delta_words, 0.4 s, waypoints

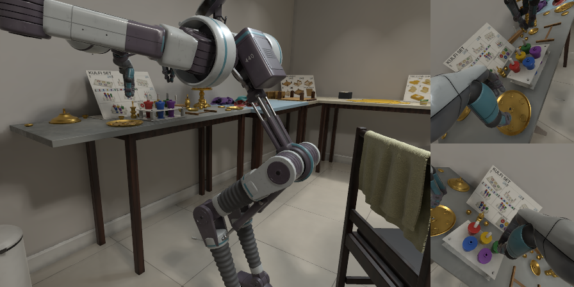R -250 7 1522, 1 100 4, -85 -1 53, 0, tips 21 50 153, 26 67 155, 9 55 85. L -408 71 1291, 0 100 0, 27 0 -96, 57, tips 21 -19 153, 34 -97 154, 9 -97 155. Base. Camera 1047, 0 24 97, 100 0 0

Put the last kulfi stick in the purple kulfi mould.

R left 6 down 21 away 142 cw 2 open 14t500483501i498516500m500500507 L right 0t500500500i500499500 B500500500
